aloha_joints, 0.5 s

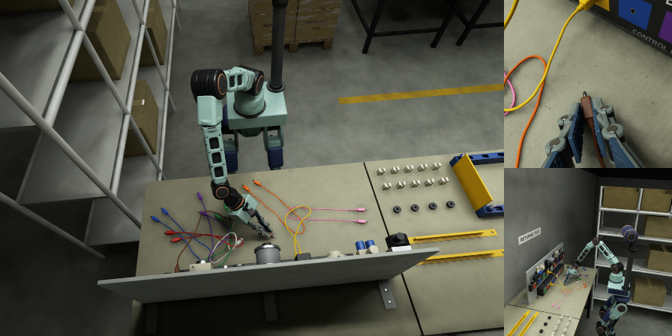R joints 30 46 16 106 58 33 -127, 587 16 28, 35 55 -76, 84 -54 0, 13. Torso joints 376. Base. Camera 993 -42 1164, -53 2 -85, 9 100 -3
[0.515, 0.811, 0.288, 1.843, 1.011, 0.568, -2.225, 0.09, 0.376, 0.000, 0.000, 0.000]

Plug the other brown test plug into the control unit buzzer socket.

[0.517, 0.665, 0.288, 1.916, 1.032, 0.570, -2.119, 0.00, 0.376, 0.000, 0.000, 0.000]
